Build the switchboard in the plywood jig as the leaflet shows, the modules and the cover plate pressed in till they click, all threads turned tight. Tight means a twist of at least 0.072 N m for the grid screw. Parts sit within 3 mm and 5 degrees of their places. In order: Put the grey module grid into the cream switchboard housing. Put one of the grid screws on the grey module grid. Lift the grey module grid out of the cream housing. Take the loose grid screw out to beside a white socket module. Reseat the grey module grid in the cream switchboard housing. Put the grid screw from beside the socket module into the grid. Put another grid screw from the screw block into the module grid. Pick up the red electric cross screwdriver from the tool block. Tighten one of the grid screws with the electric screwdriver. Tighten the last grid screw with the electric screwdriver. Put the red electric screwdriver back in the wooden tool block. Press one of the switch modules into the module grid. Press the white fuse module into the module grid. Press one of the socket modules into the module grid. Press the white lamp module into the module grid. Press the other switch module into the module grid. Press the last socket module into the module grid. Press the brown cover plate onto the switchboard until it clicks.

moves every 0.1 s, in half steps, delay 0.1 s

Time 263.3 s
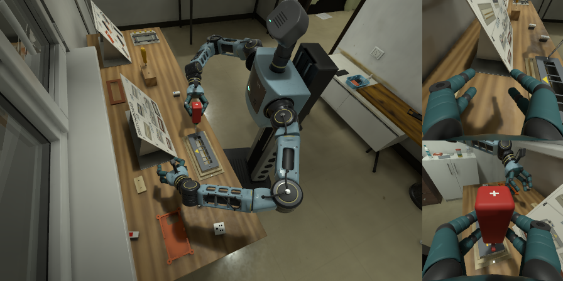C555 R496679414511543410401498487035t519476629i519527631m481527631r481476630e518661534 L470697350455553571584500554057t519537631i519463631m481462631r481537631e570649305

R502518502
hold
R500518500
hold
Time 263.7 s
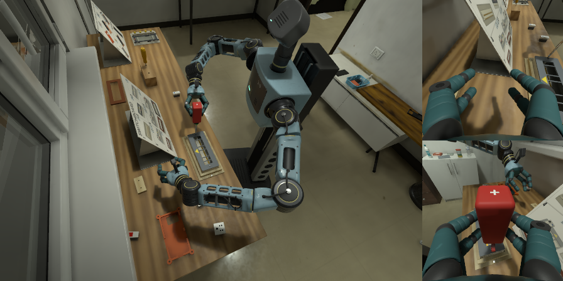C555 R496679414511542410401497487035t519476629i519527631m481527631r481476630e519661535 L471697350454553571584500554057t519537631i519463631m481462631r481537631e569649305

hold
hold
hold
hold
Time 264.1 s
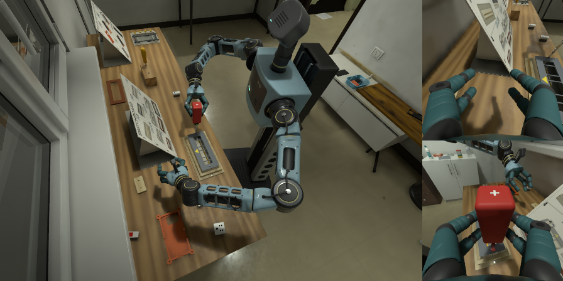C555 R496679414511542410401498487035t519476629i519527631m481527631r481476630e519662534 L470697350455553571584500554057t519537631i519463631m481462631r481537631e569650305

R502518500
hold
hold
hold
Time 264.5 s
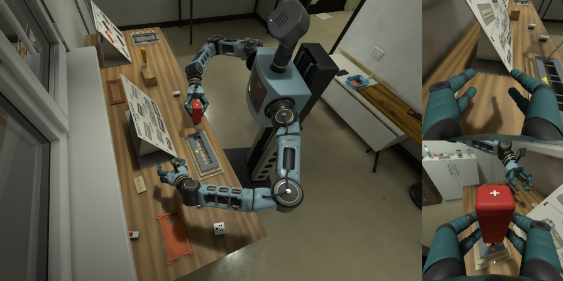C555 R496679414511542410401498487035t519476629i519527631m481527631r481476630e519662534 L470697350454553571584500554057t519537631i519463631m481462631r481537631e569650305

hold
hold
hold
hold
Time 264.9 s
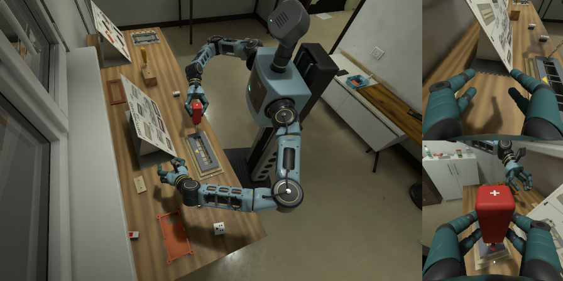C555 R496679414511542410401498487035t519476629i519527631m481527631r481476630e519662534 L470697350454553571584500554057t519537631i519463631m481462631r481537631e569650305

R502516500
R500516500
hold
R502516502
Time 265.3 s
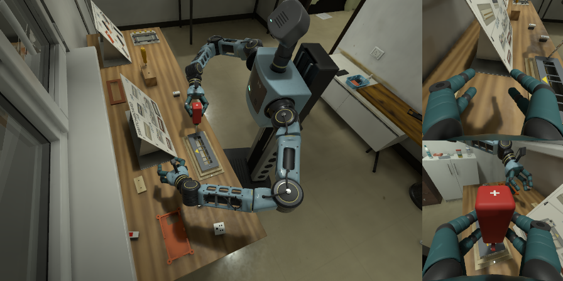C555 R496680414511542410401498486035t519476629i519527631m481527631r481476630e519662534 L470697350454553571584500554057t519537631i519463631m481462631r481537631e569650305

hold
R500516500
hold
L500500502
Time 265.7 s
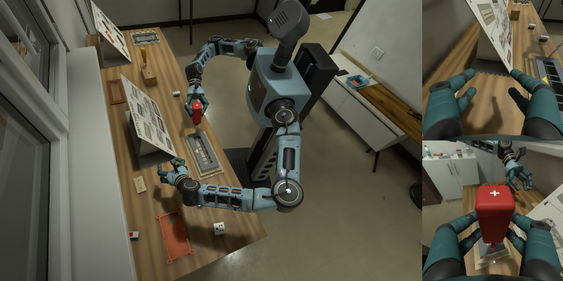C555 R496680414511542410401498487035t519476629i519527631m481527631r481476630e519662534 L470697350454553571584500554057t519537631i519463631m481462631r481537631e569650305

hold
hold
hold
hold
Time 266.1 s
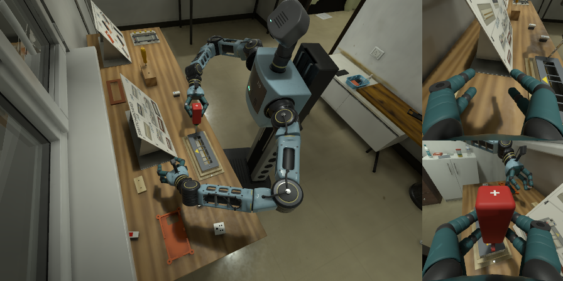C555 R496681414511542410401498486035t519476629i519527631m481527631r481476630e519662534 L470697350454553571584500554057t519537631i519463631m481462631r481537631e569650305

R502510500
hold
hold
Rt500530486r500544473
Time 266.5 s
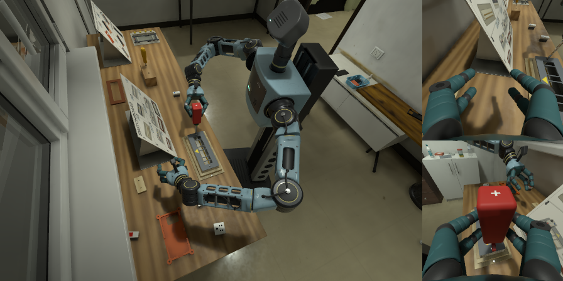C555 R496681415513542410401498485035t519477629i519527631m481528631r481477629e519662534 L470697351455553571584500554057t519537631i519463631m481462631r481537631e569649305

hold
hold
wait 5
R500506502500502500500
R500502502500500500500
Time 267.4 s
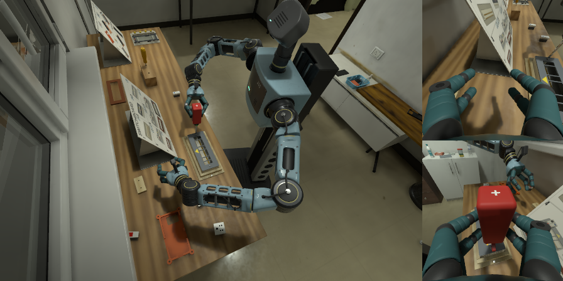C555 R496681414513542410401497485035t519477629i519527631m481527631r481477629e519662534 L470697350455553571584500554057t519537631i519463631m481462631r481537631e569649305

R500500502502494498500
R498500502502490500500
R500496502500490500500
R500490502500492500500
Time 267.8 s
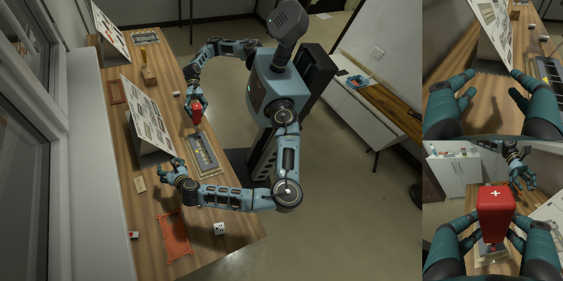C555 R496680414517543411402498481035t519477629i519527631m481527631r481476629e518663533 L470697350455553571584500554057t519537631i519463631m481462631r481537631e570649305

R502482502
R502474502
R496458512500502500500e497478508
R489444525500508500500e504468519
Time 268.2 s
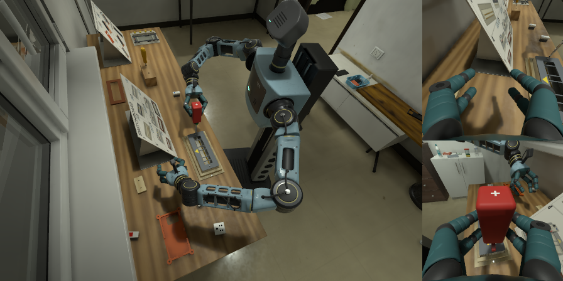C555 R496678414519543412402498478035t519477629i519527631m481527631r481476629e517663533 L470697350455553571584500554057t519537631i519463631m481462631r481537631e570649305

R468442554500518502500e523464537
R448450582498528502500e547462557
R435462604498534500500e562462565
R428470613498538500500e570460564 Le496494499
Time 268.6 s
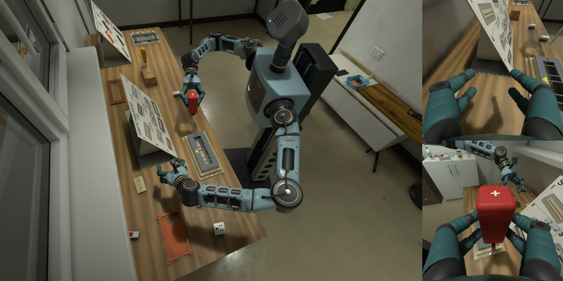C555 R490669423509543410401498489035t519477629i519527631m481527631r481476629e520657538 L470697350455553571584500554057t519537631i519463631m481462631r481537631e570649305

R425476617500538500500
R423480619500540500500i500450469m500450468
R423484619500540500500
R423488619500540500500
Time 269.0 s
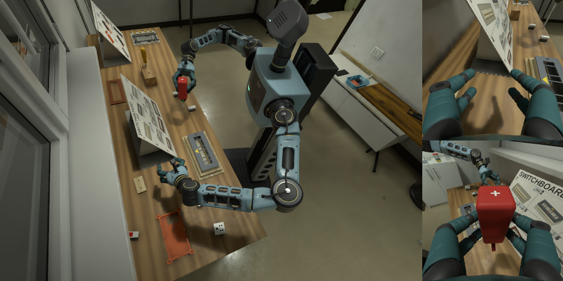C555 R477665442489542410401498511035t519477629i519527631m481527631r481476629e532650548 L470697350455553571584500554057t519537631i519463631m481462631r481537631e569649304

R423492619500540500500
R423494621500542500500
R423494621500542500500
R423496619500542500500
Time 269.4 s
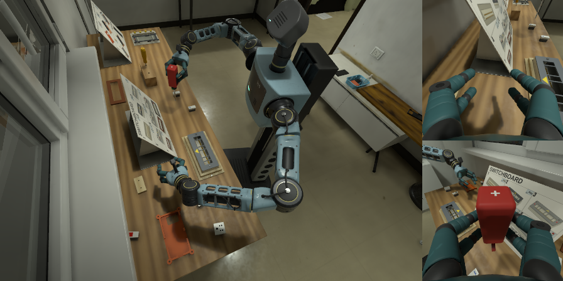C555 R464664462470542415406499533035t519477629i519527631m481527631r481476629e542645553 L470697350455553571584500554057t519537631i519463631m481462631r481537631e569648304

R423496619500542500500
R421498618502542500500
R421498618502542500500
R423498619502540500500
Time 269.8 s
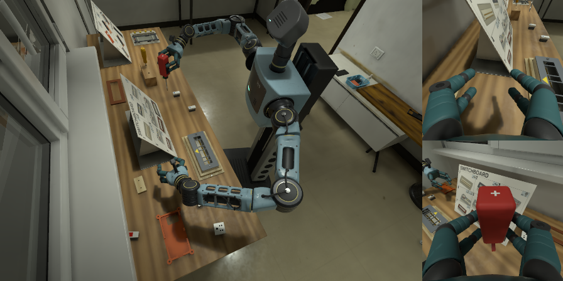C555 R450664481451542424416499554035t519477629i519527631m481527631r481476629e547642555 L470697350455553571584500554057t519537631i519463631m481462631r481537631e569648304

R423498619500540502500
R423498617500542502500
R423500617500542500500
R423500617500542500500
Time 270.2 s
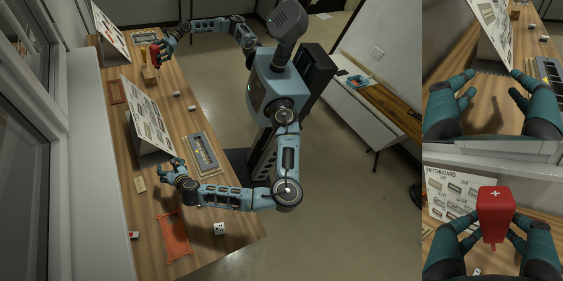C555 R437664501435542437430499571035t519477629i519527631m481527631r481476629e547641555 L470697351455553571584500554057t519537631i519463631m481462631r481537631e569648304

R423500617500542500500
R424502615500542500500
R426508611500542500500
R432518602502538500500e462516485
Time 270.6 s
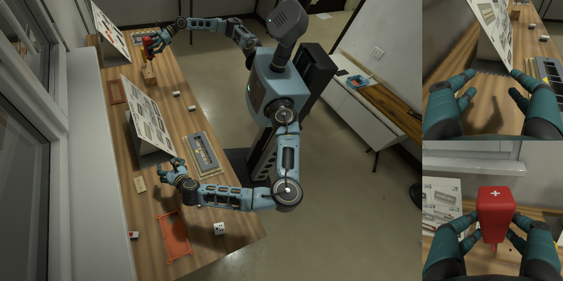C555 R424664520423543453448499585035t519477629i519527631m481527631r481476630e543644554 L470697351455553571584500554057t519537631i519463631m481462631r481537631e569648304

R452534572502528502500
R474544541
R492538517
hold
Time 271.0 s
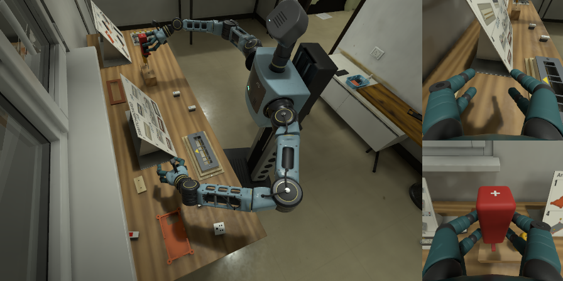C555 R416670532417542464460499592035t519477629i519527631m481527631r481476630e539646552 L470697351455554571584500554057t519537631i519463631m481462631r481537631e569648304

hold
hold
hold
hold
hold
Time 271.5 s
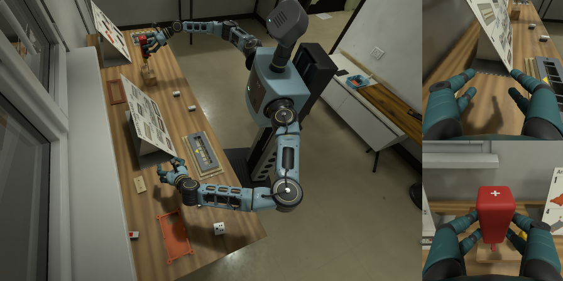C555 R415672532416542465461499592035t519477629i519527631m481527631r481476630e538647552 L470697351455553571584500554057t519537631i519463631m481462631r481537631e569648304

hold
R505496495
hold
hold
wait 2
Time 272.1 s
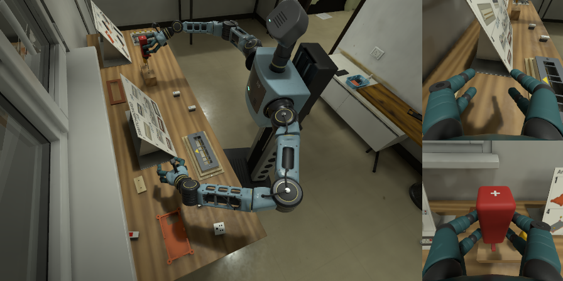C555 R416672532416542465461499592035t519477629i519527631m481527631r481476630e539647552 L470697351455553571584500554057t519537631i519463631m481462631r481537631e569649304

R498508498
R494520499502500500500
R494528499
R498526500
R502518500
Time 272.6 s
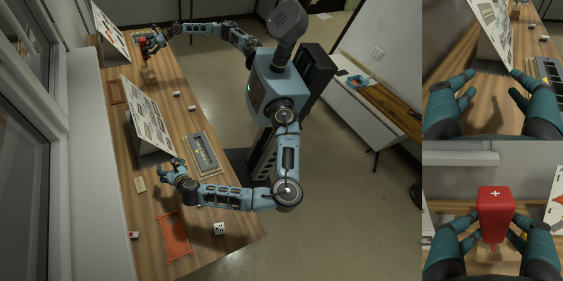C555 R415675532416543465461498592035t519477629i519527631m481527631r481476630e538648551 L470697351455553571584500554057t519537631i519463631m481462631r481537631e569649304

R504508499
hold
hold
hold
